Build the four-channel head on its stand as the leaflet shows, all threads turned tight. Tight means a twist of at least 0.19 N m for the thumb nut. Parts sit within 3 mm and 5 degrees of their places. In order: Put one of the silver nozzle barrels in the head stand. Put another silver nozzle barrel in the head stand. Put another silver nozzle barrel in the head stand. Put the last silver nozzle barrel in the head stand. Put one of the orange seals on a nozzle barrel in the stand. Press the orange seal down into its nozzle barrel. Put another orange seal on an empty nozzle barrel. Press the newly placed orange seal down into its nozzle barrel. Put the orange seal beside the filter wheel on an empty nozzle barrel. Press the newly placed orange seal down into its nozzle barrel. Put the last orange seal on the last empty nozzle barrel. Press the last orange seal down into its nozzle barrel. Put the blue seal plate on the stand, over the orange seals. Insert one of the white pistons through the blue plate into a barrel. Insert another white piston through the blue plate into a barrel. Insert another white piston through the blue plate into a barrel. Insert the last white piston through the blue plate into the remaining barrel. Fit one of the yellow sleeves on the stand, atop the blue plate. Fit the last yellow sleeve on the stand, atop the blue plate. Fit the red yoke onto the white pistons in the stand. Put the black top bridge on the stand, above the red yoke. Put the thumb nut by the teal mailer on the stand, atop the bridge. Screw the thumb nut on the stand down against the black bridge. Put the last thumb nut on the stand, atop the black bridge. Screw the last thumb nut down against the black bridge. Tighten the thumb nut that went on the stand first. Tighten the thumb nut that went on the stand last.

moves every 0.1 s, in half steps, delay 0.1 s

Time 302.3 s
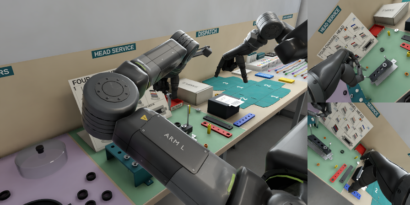C524 R574570459500600500423500564072t515488623i515605624m506544575r490540566l479539560e662558449 L513578431499600500544500410006t518468606i518439608m506455563r490457556l478458550e478540342

L541586519501492498500e517522542
L524582507501494498500e508526530
L510560503
L506536499500498500500
L501520498
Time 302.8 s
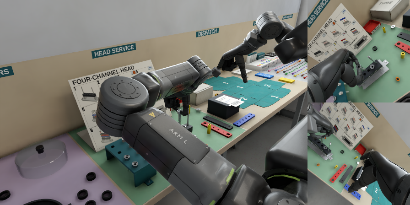C524 R573569459500600500423500564072t515488623i515605624m506544575r490540566l479539560e662557449 L521596436500600500549500413006t517468606i518439608m506455563r490457556l478458550e482545352

L500514497
L500510497
L500506497
L500504497
hold
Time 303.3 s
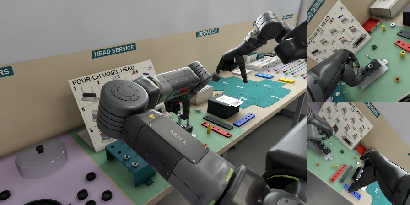C524 R573570459500600500423500564072t515488623i515605624m506544575r490540566l479539560e662557449 L521600436500600499550500413006t517468606i518439608m506455563r490457556l478458550e482547353

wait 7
L498496496
hold
hold
L501498496
hold
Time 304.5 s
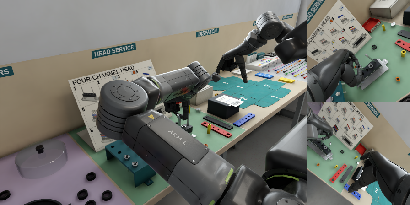C524 R573570459500600500423500564072t515488623i515605624m506544575r490540566l479539560e662557449 L521600435500600499550500413006t517468606i518439608m506455563r490457556l478458550e482547353

hold
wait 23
Lt501497499i502508495
hold
hold
hold
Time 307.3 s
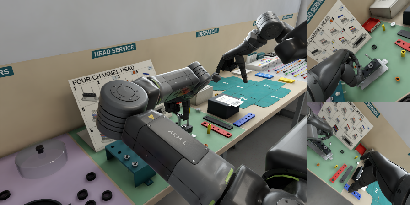C524 R573570459500600500423500564072t515488623i515605624m506544575r490540566l479539560e662557449 L521600435500600499550500413007t518469607i519439607m506455563r490457556l478458550e482547353

L500500497504500501500
L498502499507500500500
L498504499507500500500
L500504497507500500500
L500510497
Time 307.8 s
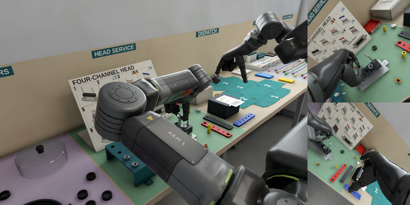C524 R573570459500600500423500564072t515488623i515605624m506544575r490540566l479539560e662557449 L521601436499600503550503413007t518469607i519439607m506455563r490457556l478458550e481548352

L500518497504500501500
L500528497
L498532496
L498536496
L500538497e498516506
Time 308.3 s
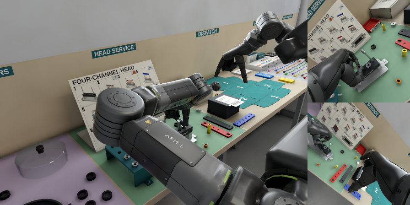C524 R573570459500600500423500564072t515488623i515605624m506544575r490540566l479539560e662557449 L521607436499600506550505413007t518469607i519440607m506455563r490457556l478458550e480551352

L500536497e501514508
L500530497e501514508
L500518497e501510506
hold
hold
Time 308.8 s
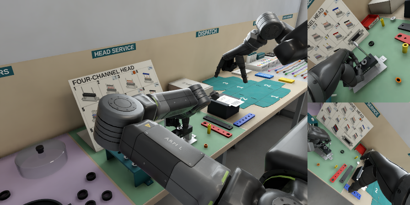C524 R573570459500600500423500564072t515488623i515605624m506544575r490540566l479539560e662558449 L520615436499600506550505413007t518469607i519440607m506455563r490457556l478458550e479555354

hold
hold
hold
Lt499495498i501507497
hold
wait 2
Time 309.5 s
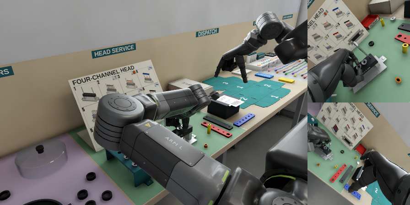C524 R573570459500600500423500564072t515488623i515605624m506544575r490540566l479539560e662558449 L521615436499600506550505413007t518469607i519439608m506455563r490457556l478458550e479554353

hold
Rt500505502i500489502 Lt500498499i500504498
Rt500511502i500483500 Lt501500500i500501500
Rt500511501i500484497 Lt500501500i500499500
Rt500511500i500488490 Lt500502500i500498500
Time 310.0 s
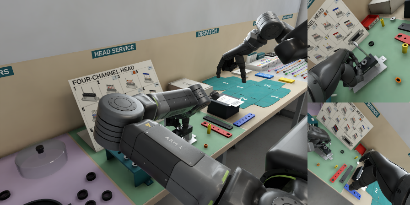C524 R573570459500600500423500564057t515495625i515591625m506544575r490540566l479539560e662558449 L521615436499600506550505413007t518469607i518438608m506455563r490457556l478458550e479554353

Rt500509496i501489484 Lt499503500i500498499
Rt500510490i501490487 Lt500503500i500498499
Rt500512483i501490492 Lt499507500i499494500m500501504r500502504l500501503
Rt501510486i501492498 Lt500505500m500502507r500501503
Rt501511491i501496500 Lm500502508r500502507l501502506
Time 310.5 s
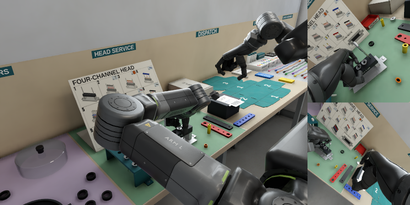C524 R573570459500600500423500564030t516513612i516574608m506544575r490540566l479539560e662558449 L521615436499600506550505413016t517475607i518433608m506456565r490458558l478459552e479554353

Rt500505499i500499500 Lm500500506r500500504l500501503
Rt500507498i501491497m500500498r500501498l500500498 Lt500499500m500499505r500500504l501502503
Rt500503499i500499500m500500499r500501500l501500500 Lr500500502l501501503
Lr500500502
Ri499502501m500500501r500500501l500500501 Lr500500502
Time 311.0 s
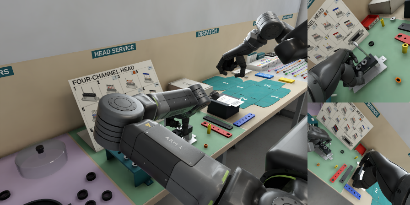C524 R573570459500600500423500564017t516523606i517567607m506544573r490541566l479539559e662558449 L521615436499600506550505413018t517476607i517431608m506457574r490459564l479461558e479554353

Rt501501500i500501500 Lr500501501l500500501
Lr500501501l500500501
Rt500501500 L500488497
L500470497
L496442492r500500501
L487416484
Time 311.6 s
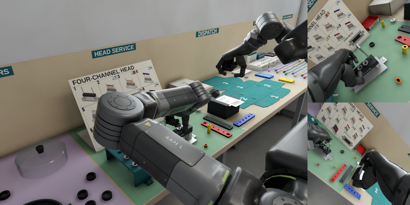C524 R573570459500600500423500564017t517524606i517569607m506544574r490540566l478539560e662558449 L521612436499600506550505413017t517476607i517431608m506456574r490460566l479461559e479553353

L475400470498500499500e490452456
L460406452
R490500490 L447416436
R476504478500498500500 L438434424
R453512462500494500500 L430446419497500500500
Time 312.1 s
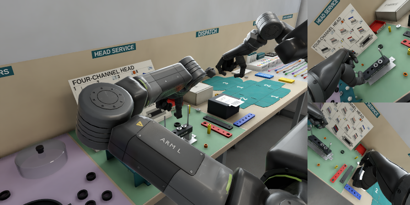C524 R572570458500600500423500564017t517524606i517569607m506544574r490540566l478539560e662557449 L512590426499600505550505413017t517476607i517431608m506456574r490460566l479461560e475544341

R431518446499492502500 L427458416e468496404
R414524434497490500500 L426466414e471502399
R409524428497490500500 L425472412497500500500e474512395
R407526427499488502500e416476514 L424478410e478522396
R409528428498488503500e413478509 L424484410
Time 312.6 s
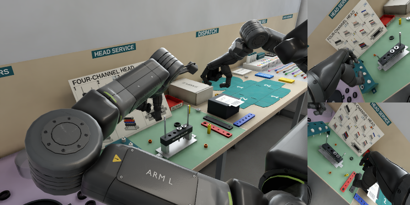C524 R554575444500600498418501558017t517524606i517569607m506544574r490540566l478539560e648553453 L494581405499600504550504413017t517476607i517431608m506456574r490460566l479461560e467545316

R409526428498490503500e408480506 L424486410498500499500
R410528429499490502500e400488503 L426492411
R408528430499490502500e396490498 L425494412497498500500
R409528431496488502500e398494492 L425496412
R411530432496488502500e402496487 L425498412497500500500
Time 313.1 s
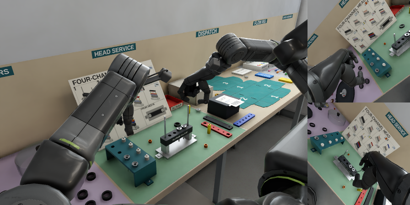C524 R530583427499600497413501550017t517524606i517569607m506544574r490540566l478539560e624549454 L474579383500600502550502413017t517476607i517431608m506456574r490460566l479461560e465553290

R412532430498490503500 L426502411
R412532430498490503500 L428500412497500500500
R412534430498490503500 L430504416
R414534434498490503500 L440504428497500500500
R413536433498490503500e408512460 L455504446497500500500
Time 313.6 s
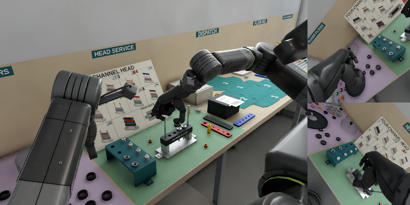C524 R508591410498600494409501542017t517524606i517569607m506544574r490540566l478539560e599550449 L456580361500600501550501413017t517476607i517431608m506456574r490460566l479461560e469564270

R414538434499490502500 L476502468
R416540435499488502500 L492500487
R421548439498490503500
R431554449498492503500
R451556463498494503500
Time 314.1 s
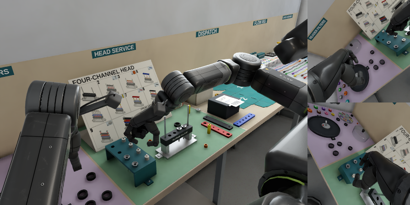C524 R486602393498600492406501533017t517524606i517569607m506544574r490540566l478539560e577555438 L451581355500600500550500413017t517476607i517431608m506456574r490460566l479461560e471567265

R477548481e474526484
R495532494e491514496
R503514500
hold
L501496498
